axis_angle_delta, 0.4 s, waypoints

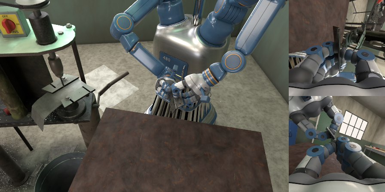R 481 183 188, 73 56 39, 49 -83 26, 0, tips 0 -11 115, 15 7 119, -16 6 119. L 503 237 214, 52 -53 -68, 47 -49 74, 0, tips 0 16 107, 15 -4 110, -15 -4 110. Camera 1000 496 771, -54 -46 -71, -64 77 0

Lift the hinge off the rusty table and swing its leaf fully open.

right position: 0.0 0.1 0.1; rotation: 0.04 -0.64 0.77 0.1; thumb: 0.0 1.6 -1.3; index: 0.0 -1.5 -0.9; middle: 0.0 -1.5 -0.9
left position: 0.5 -0.5 0.6; rotation: 0.72 0.69 0.00 25.9; thumb: 0.0 -0.2 -0.1; index: 0.0 0.5 -0.5; middle: 0.0 0.5 -0.5
